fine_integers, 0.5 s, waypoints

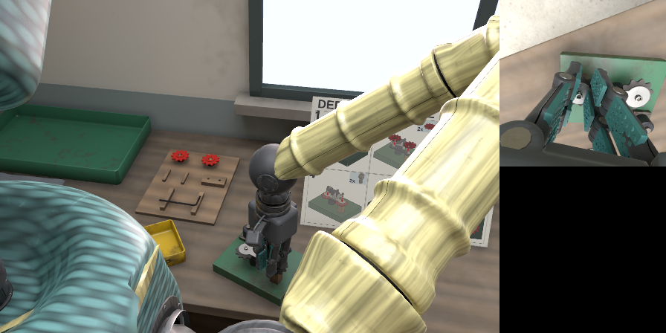R 527 -181 96, 0 0 -100, 62 79 0, 15. Camera -182 -251 897, 77 12 -62, 15 -99 -1
52682,-18111,9616,-10242,-29677,12,1462

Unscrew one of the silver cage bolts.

52983,-17826,9605,-14492,-27830,39,0
